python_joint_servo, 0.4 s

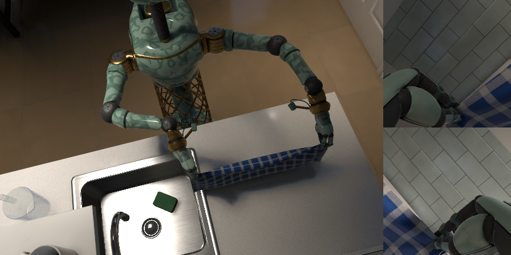R joints 99 19 87 88 41 63 -106, 554 -9 1108, 42 7 -91, 89 16 42, 0, tips 13 33 105, 18 41 105, 4 41 105. L joints 104 67 79 60 -81 -32 -5, 553 441 1108, 42 3 -91, -90 -8 -42, 0, tips 12 -32 105, 19 -42 106, 5 -41 105. Torso joints 750. Camera 874 36 2182, -42 -1 -91, 21 97 -11
right.servo_j([1.734, 0.337, 1.518, 1.530, 0.708, 1.091, -1.857])
right.gripper.move(0.000)
right.move_thumb(0.013, 0.033, 0.105)
right.move_index(0.018, 0.041, 0.105)
right.move_middle(0.004, 0.041, 0.105)
left.servo_j([1.823, 1.166, 1.374, 1.040, -1.419, -0.565, -0.091])
left.gripper.move(0.000)
left.move_thumb(0.012, -0.032, 0.105)
left.move_index(0.019, -0.042, 0.106)
left.move_middle(0.005, -0.041, 0.105)
torso.move(0.750)

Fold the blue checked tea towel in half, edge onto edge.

right.servo_j([1.732, 0.334, 1.518, 1.526, 0.707, 1.089, -1.857])
right.move_thumb(0.017, 0.066, 0.086)
right.move_index(0.015, 0.019, 0.092)
right.move_middle(0.004, 0.030, 0.098)
left.servo_j([1.812, 1.154, 1.382, 1.015, -1.398, -0.564, -0.117])
left.move_thumb(0.017, -0.067, 0.085)
left.move_index(0.014, -0.018, 0.092)
left.move_middle(0.004, -0.032, 0.099)
